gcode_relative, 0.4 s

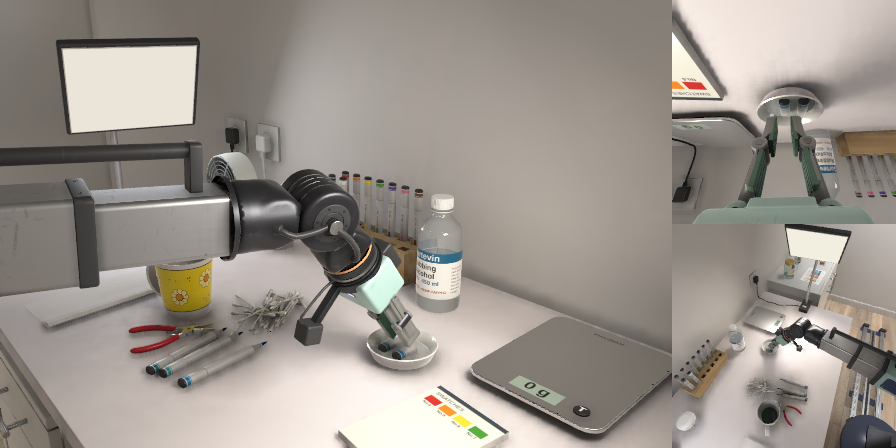R 790 -139 49, 58 -1 -82, 1 100 0, 17. Camera 280 -613 422, 62 72 -32, 76 -65 -1

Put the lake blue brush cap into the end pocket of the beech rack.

G91 G1 X-0.1 Y-0.6 Z-16.2
